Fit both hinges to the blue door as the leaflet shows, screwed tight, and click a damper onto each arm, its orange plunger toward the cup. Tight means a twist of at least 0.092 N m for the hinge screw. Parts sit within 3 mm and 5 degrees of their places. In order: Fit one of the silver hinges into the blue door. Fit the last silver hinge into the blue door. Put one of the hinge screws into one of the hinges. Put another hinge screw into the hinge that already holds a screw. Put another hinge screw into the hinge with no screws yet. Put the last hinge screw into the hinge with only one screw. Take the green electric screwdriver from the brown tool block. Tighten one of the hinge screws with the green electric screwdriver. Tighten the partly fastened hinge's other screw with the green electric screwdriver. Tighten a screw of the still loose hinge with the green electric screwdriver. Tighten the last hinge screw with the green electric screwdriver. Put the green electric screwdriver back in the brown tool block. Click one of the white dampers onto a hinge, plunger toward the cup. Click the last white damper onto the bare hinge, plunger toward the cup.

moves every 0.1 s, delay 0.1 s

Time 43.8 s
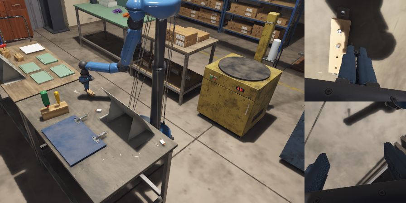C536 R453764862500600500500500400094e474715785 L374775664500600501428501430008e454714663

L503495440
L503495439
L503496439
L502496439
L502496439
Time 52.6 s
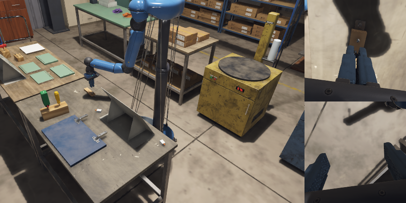C536 R463765855500600500498500400094e484715778 L387769669501600499427500432008e466714658

B461534491
L499500500 B462533492
B465532492
B468529492
B473524493
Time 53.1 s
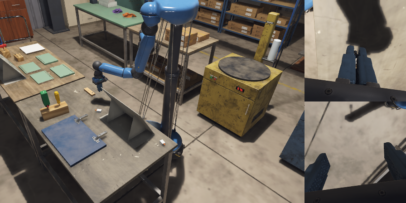C536 R489764836500600500495500400094e507715759 L407769653500600500425500434008e485714640

B479519495
B486513497
B494506499
hold
hold
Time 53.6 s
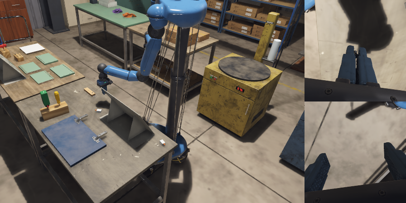C536 R502764826500600500493500400094e518715750 L416769645500600500424500435008e494714631

hold
hold
hold
L499499488 B500500500
L494501478
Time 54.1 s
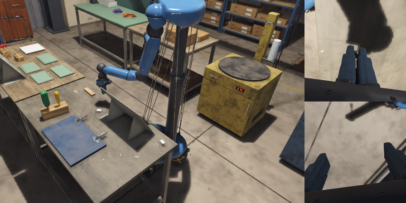C536 R500765828500600500493500400094e517715750 L415769646500600499424500435008e493714631

L482501470500499500500
L470501463
L463499459
L461499457
L462499456500499501500
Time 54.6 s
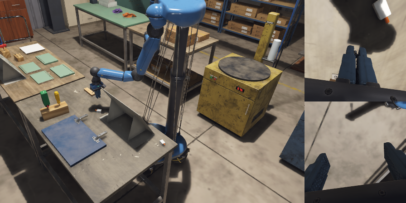C536 R501765828500600500493500400094e517715750 L403769629501600500424500435008e483712628

L464499454
L468499451
L474499448499499500500
L483500445
L491501443500499501500
